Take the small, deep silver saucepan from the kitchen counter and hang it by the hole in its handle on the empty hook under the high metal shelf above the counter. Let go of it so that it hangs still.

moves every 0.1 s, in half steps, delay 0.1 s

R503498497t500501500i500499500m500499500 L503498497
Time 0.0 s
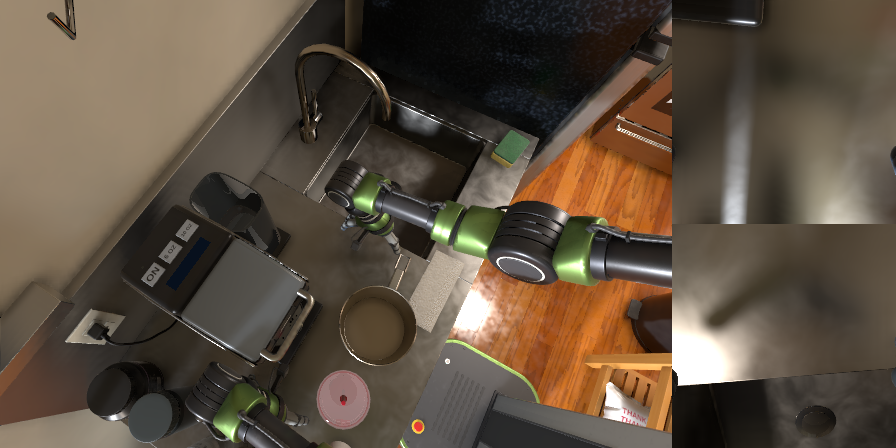C569 R519722326500600500414500551126t500425646i512574647m488574647e574635293 L463722230500600500586500449126t500575645i512426647m488426647e518635198

R499496508501500504500t500509500i500491500m500491500
R494496524504498510500t500512500i500488500m500488500
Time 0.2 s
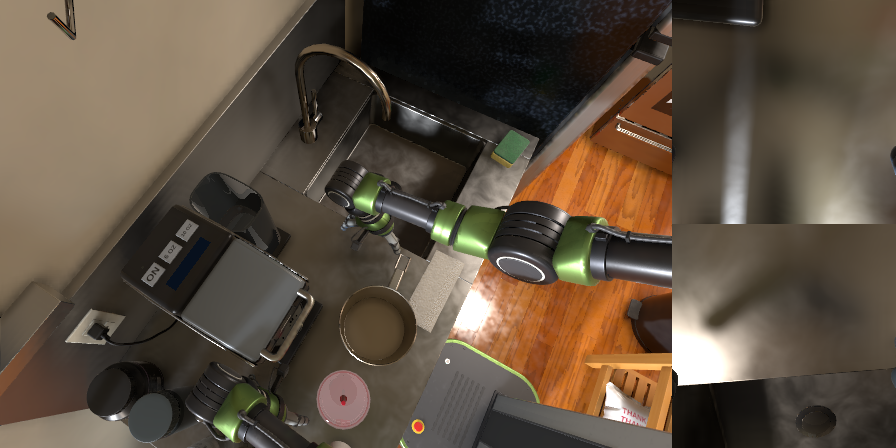C569 R519722326500600500414500551126t500428646i512571647m488571647e574635293 L463722230500600500586500449126t500575645i512426647m488426647e518635198

R490490543510498523500t500511500i500489500m500489500
R489478557518498535500t500510499i500490499m500490499
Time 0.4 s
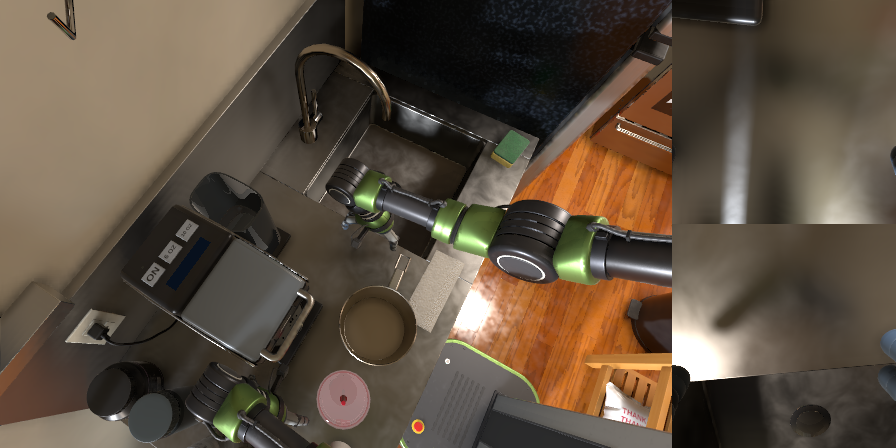C569 R517721329495600502414495550109t500436646i512562647m488562647e575636294 L463722230500600500586500449126t500575645i512426647m488426647e518635198

R501462552523496544500t500511500i500489500m500489500 L504496499
R519448534525496547500t500511500i500489500m500489500
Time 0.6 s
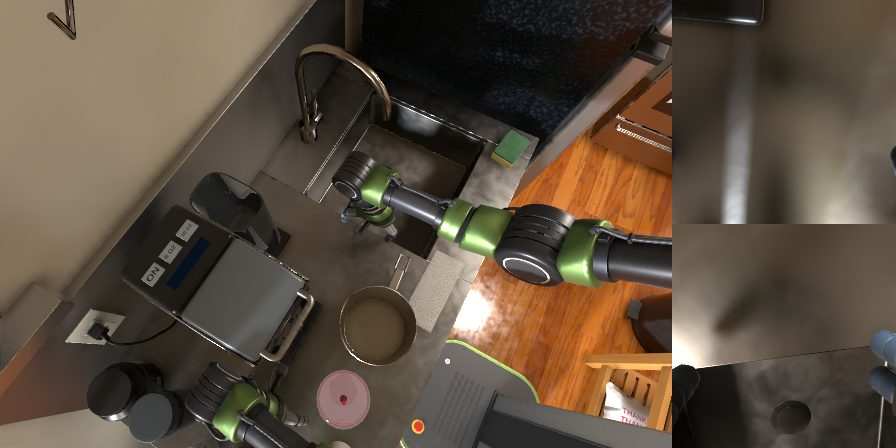C569 R516719334483598508415481549097t500442646i512556647m488556647e582642292 L463722230500600500586500449126t500575645i512426647m488426647e518635198

R536438511527496548500t500512500i500488500m500488500
R553424485525498547500t500511500i500489500m500489500
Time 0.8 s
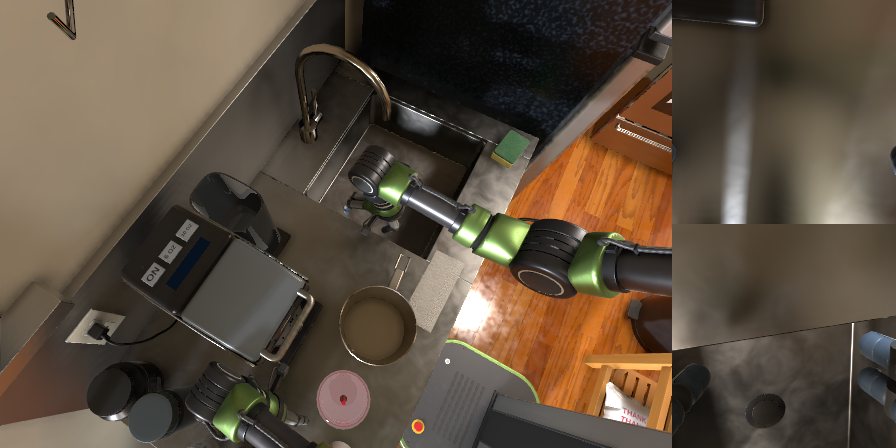C569 R518714337469594515418466546083t500449646i512549647m488549647e592650287 L463722230500600500586500449126t500575645i512426647m488426647e518636198

R569414463526498544500t500511500i500489500m500489500
R580412445523498538500t500511500i500488500m500488500
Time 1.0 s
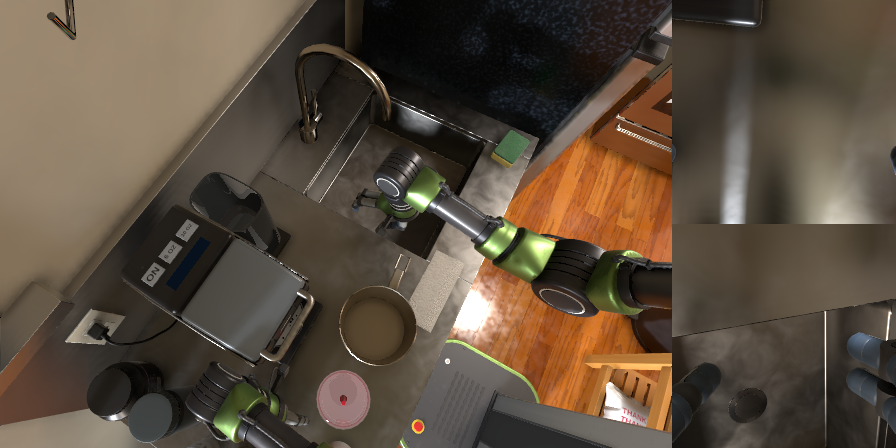C569 R525705334454586523425449541067t500457646i512541647m488541647e604656279 L463722230500600500586500449126t500575645i512426647m488426647e518635198

R585418430523496533500t500512500i500488500m500488500
R583430419520496528500t500504499i500497499m500497499
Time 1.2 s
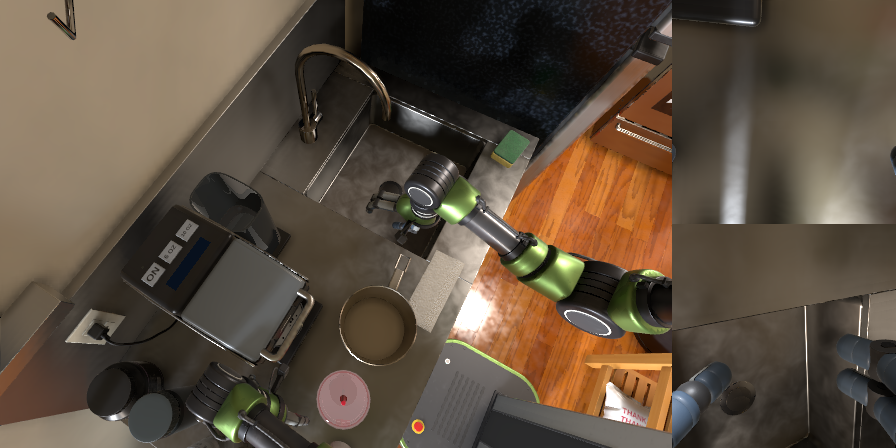C569 R530699330448581526428441538056t500463646i512536647m488536647e615660271 L463722230500600500586500449126t500575645i512426647m488426647e518635198

R578440407517496525500t500514497i500489498m500489498
R566452394514496522500t500503500i500498500m500498500
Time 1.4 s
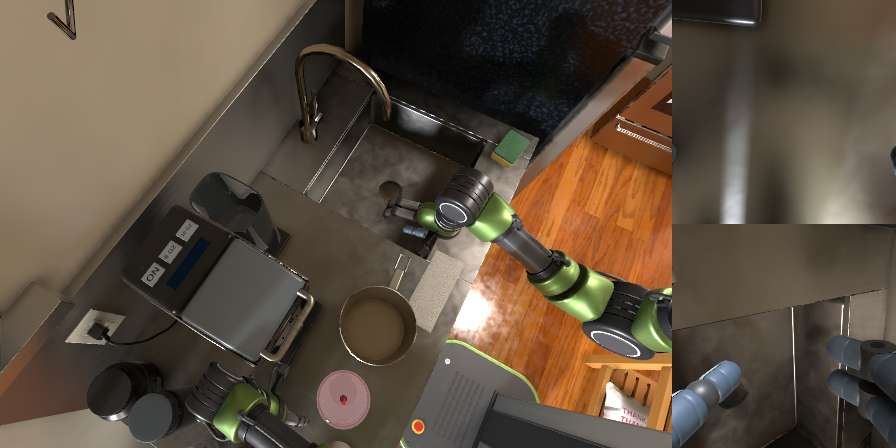C569 R536694322441575530433434534049t500467645i512533646m488533646e626662263 L463722230500600500586500449126t500575645i512426647m488426647e518635198

R551466383514498522500t500513497i500489498m500489498
R535484373511498522500t500497501i500501501m500501501
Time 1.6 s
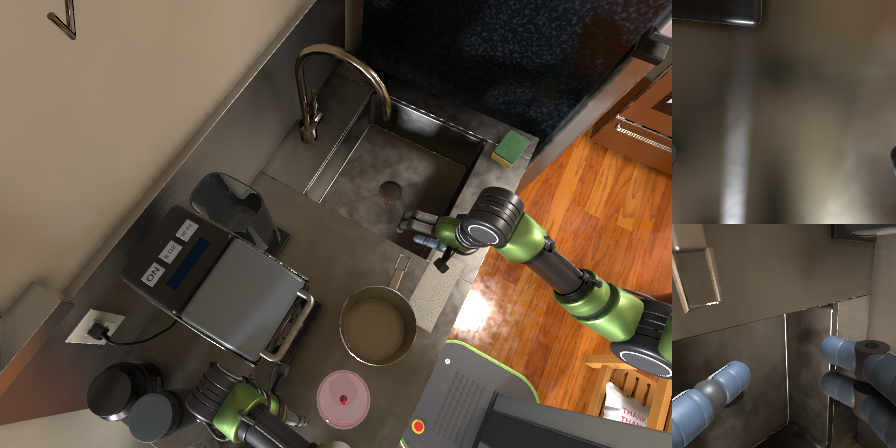C569 R541690313437570533437429530040t500472644i512529646m488529646e637662256 L463722230500600500586500449126t500575645i512426647m488426647e518635198

R521504372511498522500t500497501
R509524377509496522500
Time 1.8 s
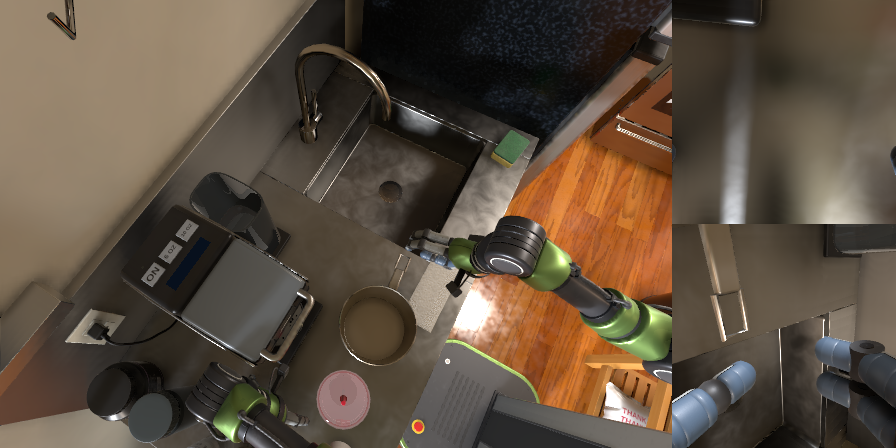C569 R543690299431563535442423527042t500470645i512529646m488529646e647661252 L463722230500600500586500449126t500575645i512426647m488426647e518635198

R501540390506496519500
R500544412503498516500
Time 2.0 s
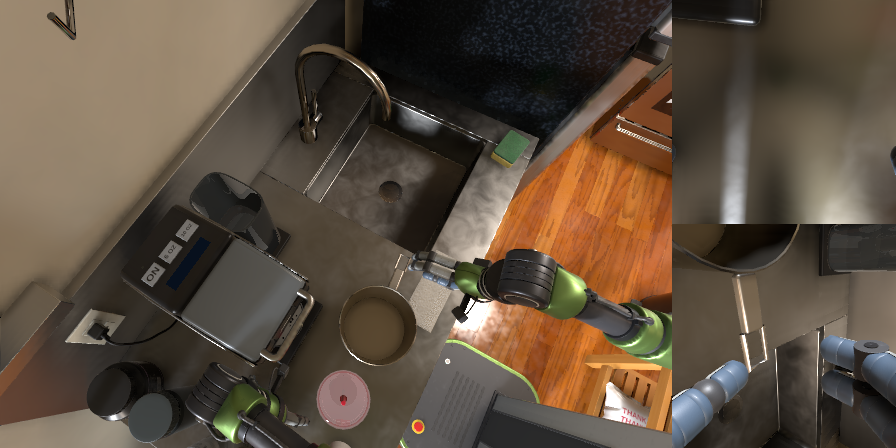C569 R543693292428560536446420525044t500469645i512530647m488530647e656659253 L463722230500600500586500449126t500575645i512426647m488426647e518635198

R498538438502498511500
R499522463
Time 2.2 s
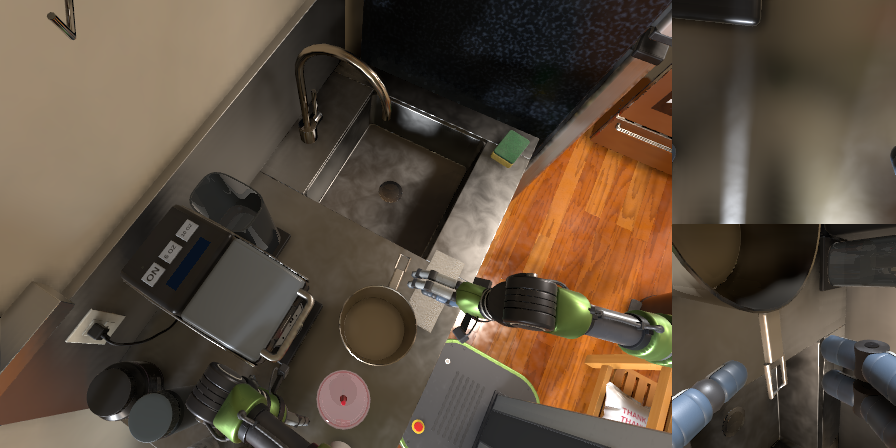C569 R543696286426557536449418524044t500469645i512530647m488530647e660658255 L463722230500600500586500449126t500575645i512426647m488426647e518635198

hold
R502502493
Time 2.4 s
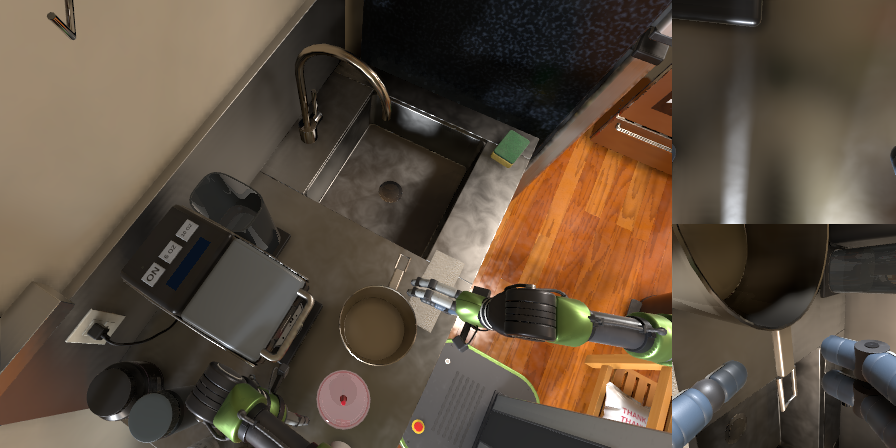C569 R543698284425556536450417524044t500469645i512530647m488530647e661658255 L463722230500600500586500449126t500575645i512426647m488426647e518635198

hold
hold
hold
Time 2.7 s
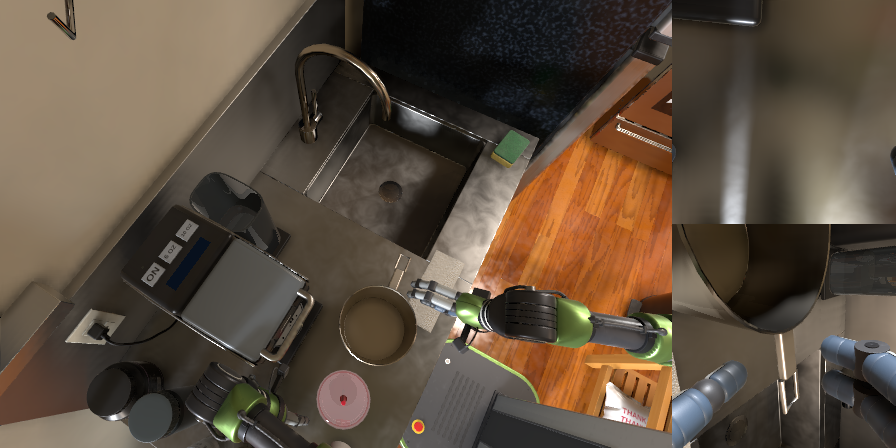C569 R543698284425556536449417524044t500469645i512530647m488530647e661657255 L463722230500600500586500449126t500575645i512426647m488426647e518635198

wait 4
R501502501502500506500t500505500i500495500m500495500
R501508504505500512500
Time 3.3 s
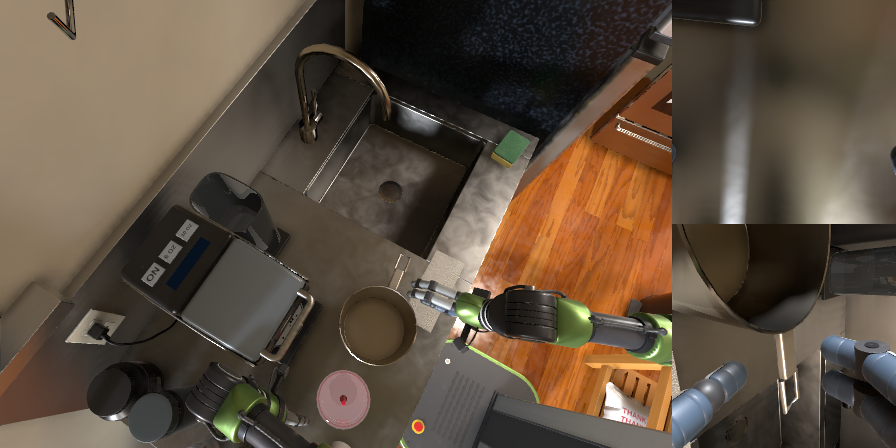C569 R543698284425555536450417524043t500470645i512530647m488530647e661657255 L463722230500600500586500449126t500575645i512426647m488426647e518635198

R499516508509500519500t500505500i500495500m500495500
R498522513511500525500t500504499i500497499m500497499
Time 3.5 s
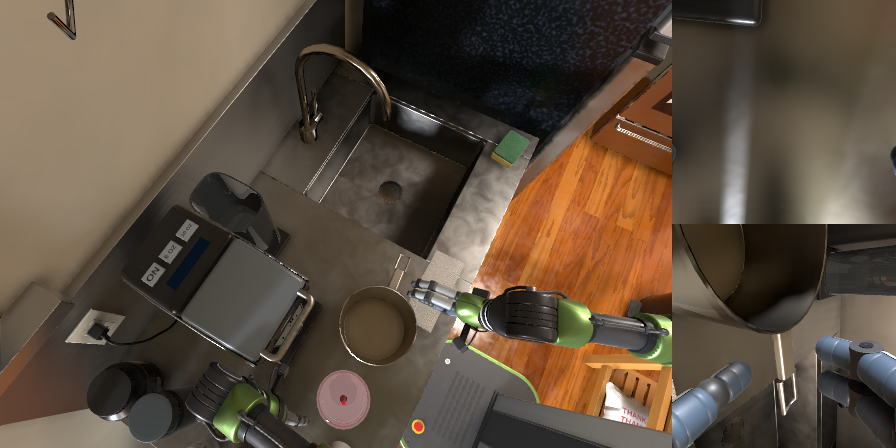C569 R542699285422551537454414522036t500473645i512526647m488526647e663657255 L463722230500600500586500449126t500575645i512426647m488426647e518635198

R498528515514500531500t500512497i500491498m500491498
R497530518516500534500t500504499i500496499m500496499
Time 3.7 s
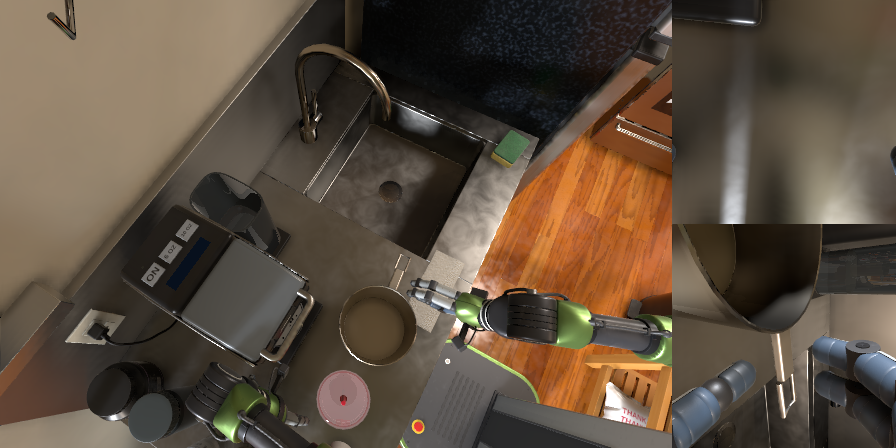C569 R542701286418543539461410519029t500477644i512524646m488524646e666656254 L463722230500600500586500449126t500575645i512426647m488426647e518635198

R497532518518500535500t500509497i500492498m500492498
R495530518518500535500t500494502i500503501m500503501
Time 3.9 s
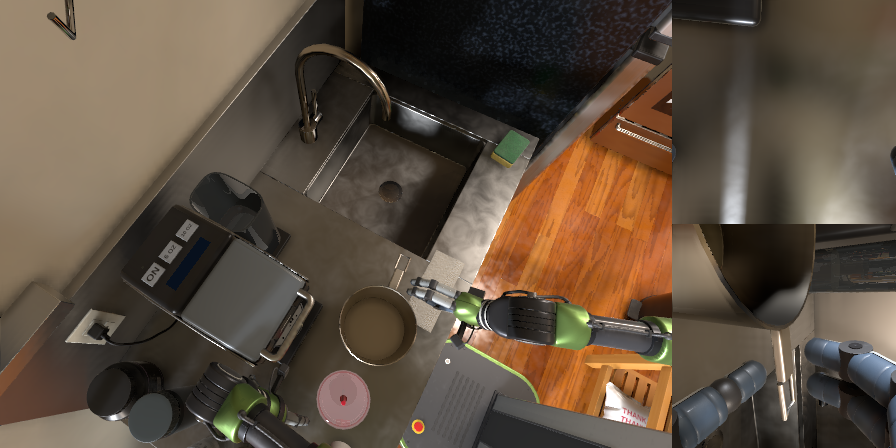C569 R541704288415532541471405514022t500481644i512520645m488520645e668655254 L463722230500600500586500449126t500575645i512426647m488426647e518635198

R493526517515500532500
R488520516512498529500
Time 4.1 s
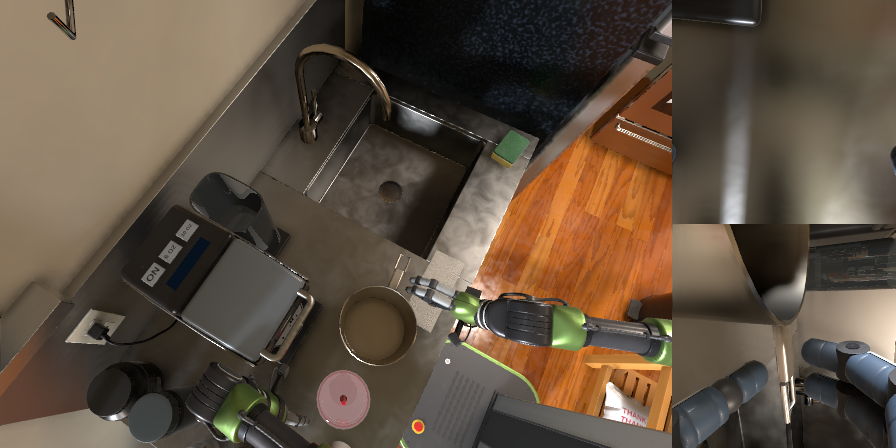C569 R540706290411519542483402508028t500477645i512522646m488522646e668655253 L463722230500600500586500449126t500575645i512426647m488426647e518635198

R478514517511498525500
R469508517511500522500
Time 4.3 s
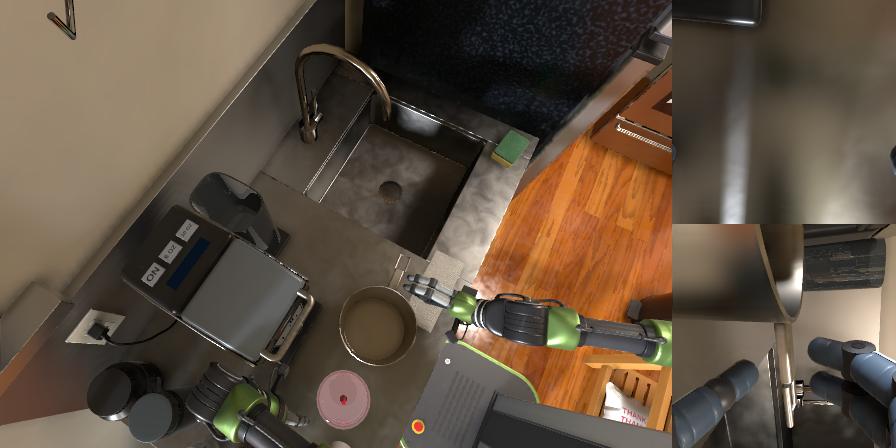C569 R539707291410513542488401506031t500475646i512523646m488523646e667655253 L463722230500600500586500449126t500575645i512426647m488426647e518635198

R468504515509500519500
R471502512508500515500
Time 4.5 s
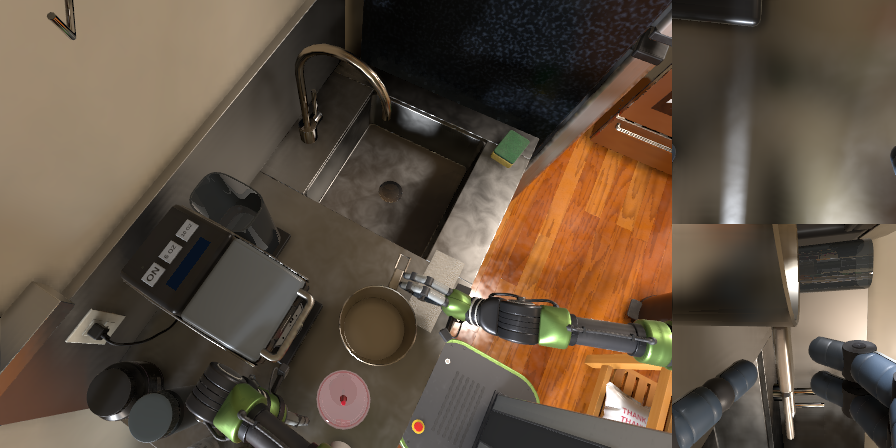C569 R536708293410506543494400503031t500475646i512523646m488523646e664656253 L463722230500600500586500449126t500575645i512426647m488426647e518635198

R481500509505500509500
hold
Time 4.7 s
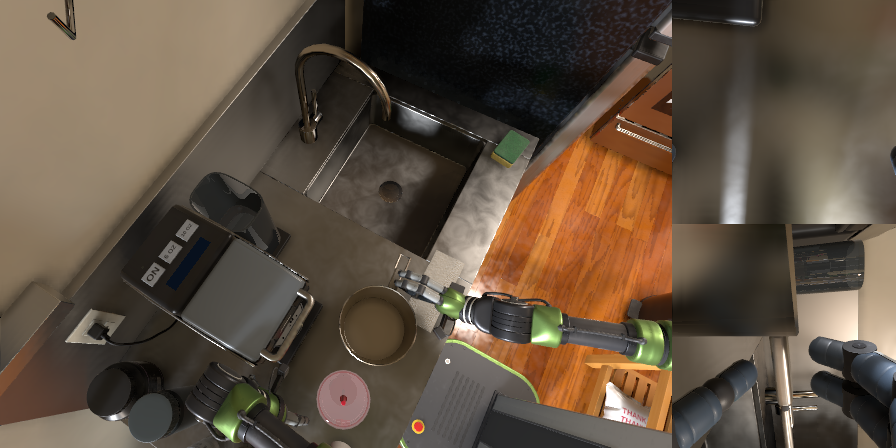C569 R533708294410502543498400501031t500475646i512523646m488523646e662657253 L463722230500600500586500449126t500575645i512426647m488426647e518635198

hold
hold
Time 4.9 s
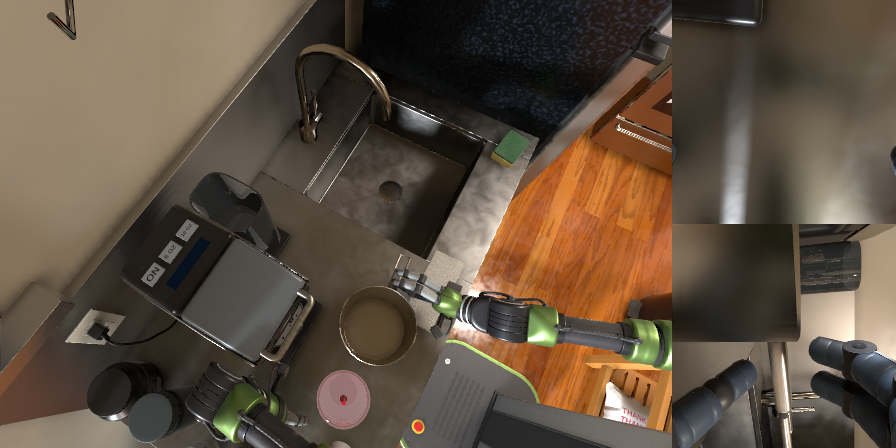C569 R533708294410502543498400501031t500475646i512523646m488523646e662657253 L463722230500600500586500449126t500575645i512426647m488426647e518635198

Rt500504500i500497500m500497500
Rt500505500i500496500m500496500
Rt500505500i500496500m500496500
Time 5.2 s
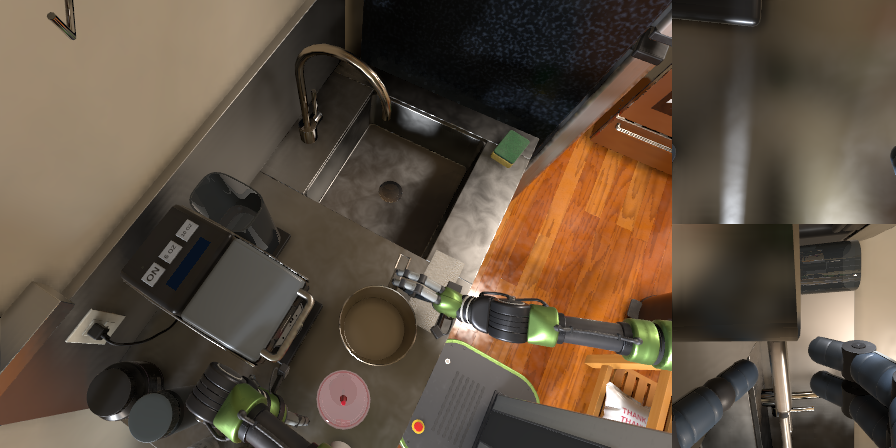C569 R533708294410502543498400501027t500478646i512521646m488521646e662657253 L463722230500600500586500449126t500575645i512426647m488426647e518635198

Rt500505500i500496500m500496500
Rt500505500i500496500m500496500
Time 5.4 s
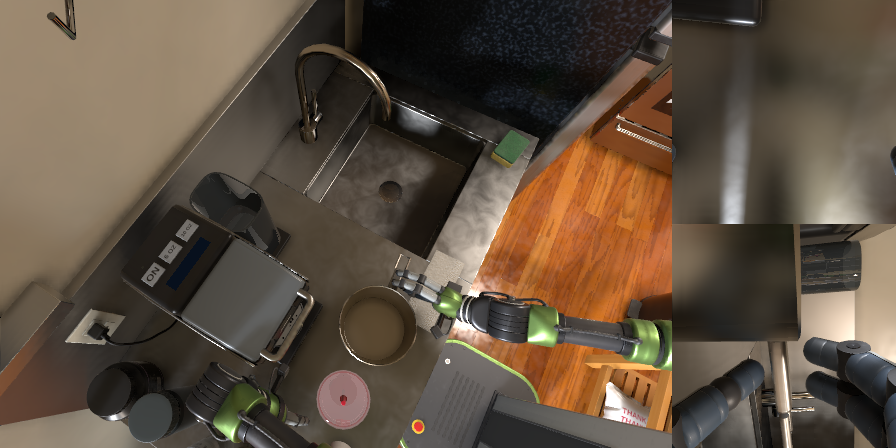C569 R533708294410502543498400501022t500480646i512519646m488519646e662657253 L463722230500600500586500449126t500575645i512426647m488426647e518635198

Rt500505500i500496500m500496500
Rt500505500i500496500m500496500
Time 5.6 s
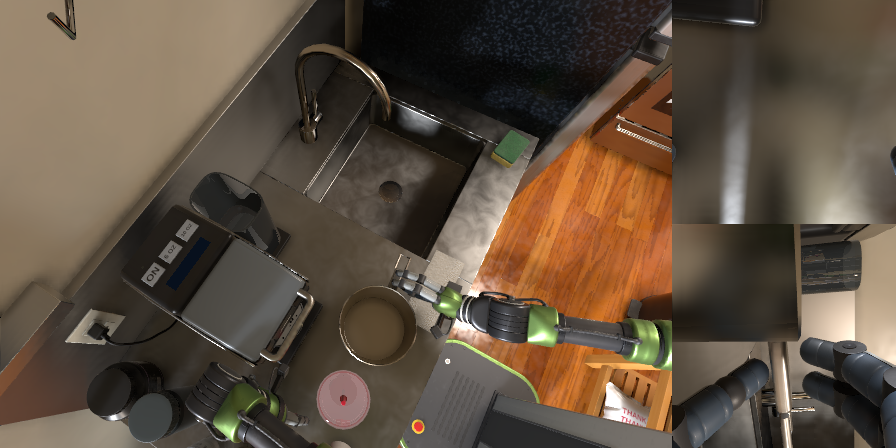C569 R533708294410502543498400501015t500484646i512516646m488516646e662657253 L463722230500600500586500449126t500575645i512426647m488426647e518635198

Rt500505500i500496500m500496500
Rt500501500i500496500m500496500
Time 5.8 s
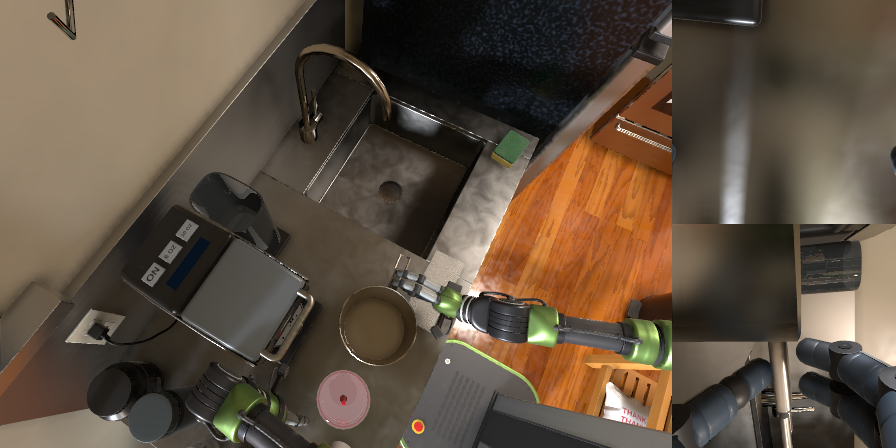C569 R533708294410502543498400501012t500486646i512515646m488515646e662657253 L463722230500600500586500449126t500575645i512426647m488426647e518635198

Ri500496500m500496500
Ri500496500m500496500
